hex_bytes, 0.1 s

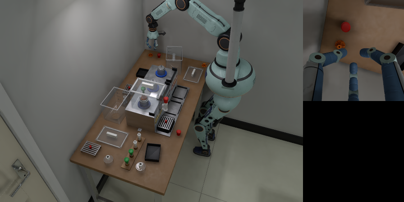R -9 1231 1800, 1 100 -1, -49 0 -87, 31, tips 0 -24 146, 20 12 146, -20 12 147. Base. Camera 2078, -1 72 69, 100 2 0

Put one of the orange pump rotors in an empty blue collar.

7617978BB7FD80080DC80800800800800800800800800800800800800
